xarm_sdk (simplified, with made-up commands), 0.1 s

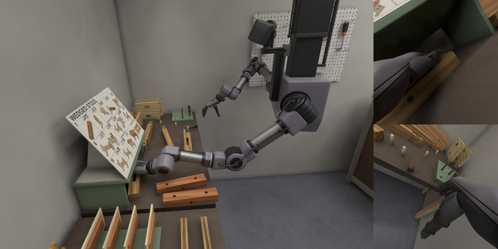R 466 -362 849, 0 0 -100, 100 0 0, 96, tips 15 -12 123, 26 105 124, 5 106 125, -16 106 122, -40 102 103. L 799 350 794, 54 -6 -84, -83 9 -54, 0, tips 64 -96 80, 24 -80 105, 5 -84 111, -14 -78 106, -33 -69 91. Base. Camera 341 1078 1416, 20 -89 -40, -98 -20 -5
right.set_servo_cartesian([466.3, -362.4, 848.9, -180.0, 0.0, 90.0])
right.set_gripper_position(850)
right.move_thumb(15.0, -12.1, 123.1)
right.move_index(25.9, 105.4, 124.4)
right.move_middle(5.0, 106.3, 125.3)
right.move_ring(-16.1, 106.2, 121.7)
right.move_little(-39.7, 102.0, 103.2)
left.set_servo_cartesian([799.4, 349.5, 793.6, -147.0, 0.2, -96.1])
left.set_gripper_position(0)
left.move_thumb(64.1, -96.0, 79.8)
left.move_index(24.1, -80.4, 105.2)
left.move_middle(5.0, -84.2, 110.9)
left.move_ring(-13.9, -78.4, 105.7)
left.move_little(-33.0, -68.9, 91.4)
base.move(0.0, 0.0, 0.0)

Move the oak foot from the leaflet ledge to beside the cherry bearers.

right.set_servo_cartesian([466.0, -362.6, 848.8, -180.0, 0.0, 90.0])
right.move_thumb(15.0, -12.0, 123.1)
left.set_servo_cartesian([779.7, 341.0, 792.6, -147.1, 0.2, -96.1])
left.move_thumb(64.1, -95.9, 79.8)
left.move_index(24.5, -80.0, 105.1)
left.move_middle(5.0, -84.3, 111.4)
left.move_ring(-14.1, -78.2, 105.7)
left.move_little(-32.9, -69.2, 91.4)
base.move(0.2, 0.0, 0.0)
